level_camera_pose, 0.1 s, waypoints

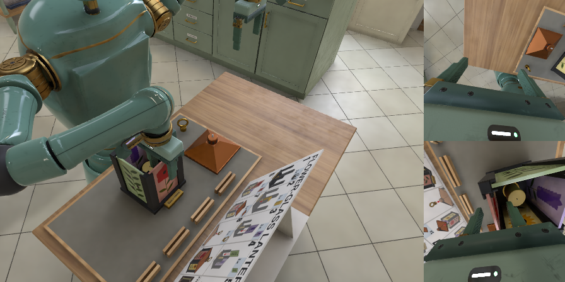R -111 599 443, 0 100 1, -81 -1 59, 52. L 119 459 850, 0 100 0, -57 0 -82, 110. Base. Camera 743, 2 74 67, 100 -2 0
R472650361500600501419499559052 L530615462500600500443500418110 B500500500

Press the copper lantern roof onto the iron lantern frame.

R472646361500600501420499560052 L530615463 B499500500
